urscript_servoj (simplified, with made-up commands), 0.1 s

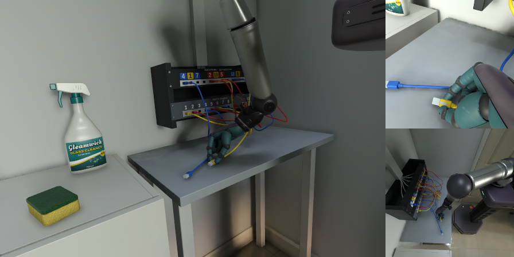R joints -32 87 -21 104 -30 -65 66, 449 192 795, -13 53 -84, 98 22 -2, 1, tips 16 35 124, 17 59 125, 7 43 69, -10 40 61, -21 40 55. Torso joints 849. Base. Camera -40 586 1031, 82 -53 -20, -56 -83 -8
servoj([-0.5526, 1.5130, -0.3689, 1.8109, -0.5323, -1.1408, 1.1473])
rq_move(253)
set_thumb([0.016, 0.035, 0.124])
set_index([0.017, 0.059, 0.125])
set_middle([0.007, 0.043, 0.069])
set_ring([-0.010, 0.040, 0.061])
set_little([-0.021, 0.040, 0.055])
set_torso([0.849])
set_base([0.000, 0.000, 0.0000])

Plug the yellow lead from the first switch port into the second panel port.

servoj([-0.5510, 1.4821, -0.3770, 1.8381, -0.5503, -1.1410, 1.1534])
rq_move(254)
set_thumb([0.017, 0.048, 0.120])
set_index([0.018, 0.045, 0.120])
set_middle([0.007, 0.043, 0.067])
set_ring([-0.010, 0.040, 0.059])
set_little([-0.021, 0.040, 0.054])
set_base([0.000, 0.000, -0.0001])
